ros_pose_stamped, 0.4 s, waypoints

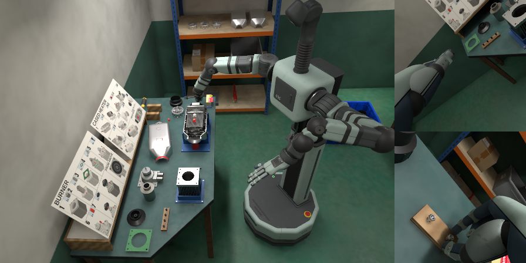R 292 -655 802, 1 -1 -100, -50 -87 0, 6, tips 13 26 104, 13 53 105, 5 37 63, -8 34 56. L 453 328 1154, -1 0 -100, -97 26 1, 25, tips 46 -87 63, 22 -121 81, 4 -129 85, -15 -122 82. Base. Camera 959 849 2060, -29 -67 -68, -89 45 -7
right_pose: {position: {x: 0.2922, y: -0.6546, z: 0.8024}, orientation: {x: 0.966, y: -0.257, z: 0.004, w: 0.002}}
right_gripper: {position: 0.0061}
right_thumb: {thumb_x: 0.0130, thumb_y: 0.0259, thumb_z: 0.1043}
right_index: {index_x: 0.0129, index_y: 0.0527, index_z: 0.1054}
right_middle: {middle_x: 0.0052, middle_y: 0.0366, middle_z: 0.0625}
right_ring: {ring_x: -0.0085, ring_y: 0.0337, ring_z: 0.0556}
left_pose: {position: {x: 0.4534, y: 0.3276, z: 1.1539}, orientation: {x: 0.609, y: -0.793, z: -0.006, w: 0.005}}
left_gripper: {position: 0.0251}
left_thumb: {thumb_x: 0.0464, thumb_y: -0.0874, thumb_z: 0.0625}
left_index: {index_x: 0.0222, index_y: -0.1212, index_z: 0.0809}
left_middle: {middle_x: 0.0037, middle_y: -0.1290, middle_z: 0.0854}
left_ring: {ring_x: -0.0147, ring_y: -0.1216, ring_z: 0.0817}
base: {forward: 0.0000, left: 0.0000, turn_left: 0.000}

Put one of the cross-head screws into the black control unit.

right_pose: {position: {x: 0.2923, y: -0.6546, z: 0.8025}, orientation: {x: 0.968, y: -0.252, z: 0.000, w: 0.001}}
right_gripper: {position: 0.0000}
right_thumb: {thumb_x: 0.0125, thumb_y: 0.0294, thumb_z: 0.1042}
right_index: {index_x: 0.0136, index_y: 0.0473, index_z: 0.1050}
right_middle: {middle_x: 0.0052, middle_y: 0.0359, middle_z: 0.0622}
right_ring: {ring_x: -0.0087, ring_y: 0.0342, ring_z: 0.0554}
left_pose: {position: {x: 0.4535, y: 0.3274, z: 1.1539}, orientation: {x: 0.610, y: -0.792, z: -0.006, w: 0.007}}
left_gripper: {position: 0.0246}
left_thumb: {thumb_x: 0.0467, thumb_y: -0.0878, thumb_z: 0.0628}
left_index: {index_x: 0.0223, index_y: -0.1216, index_z: 0.0797}
left_middle: {middle_x: 0.0038, middle_y: -0.1293, middle_z: 0.0852}
left_ring: {ring_x: -0.0149, ring_y: -0.1214, ring_z: 0.0818}
base: {forward: 0.0000, left: 0.0002, turn_left: 0.000}
